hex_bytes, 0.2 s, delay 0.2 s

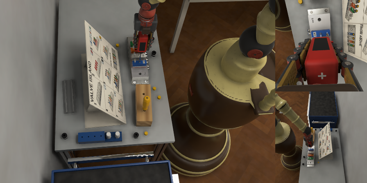R 94 1060 795, -1 100 0, -100 -1 -5, 41. Base. Camera 1280, 6 89 46, 100 -7 0

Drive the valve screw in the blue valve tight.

8018097AB800800800C26800800800
